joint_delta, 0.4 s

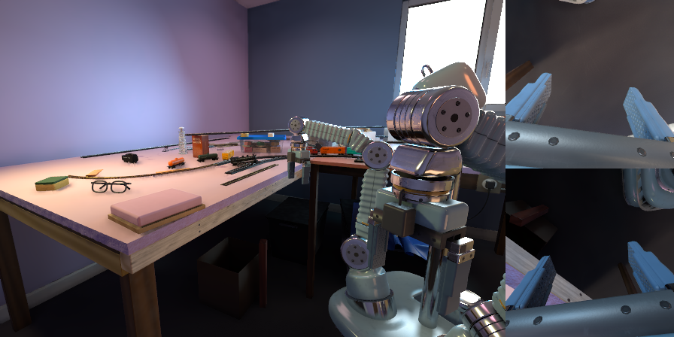R joints 59 -27 4 88 -10 102 -59, 151 -475 892, 0 0 -100, 0 100 0, 94. L joints -24 12 0 62 -20 113 18, 425 203 932, 0 0 -100, 0 100 0, 94. Torso joints 236. Camera 756 407 1162, -40 -89 -21, -91 41 -1

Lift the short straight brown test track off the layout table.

R501516521480477499504500 L501503499495519501525500
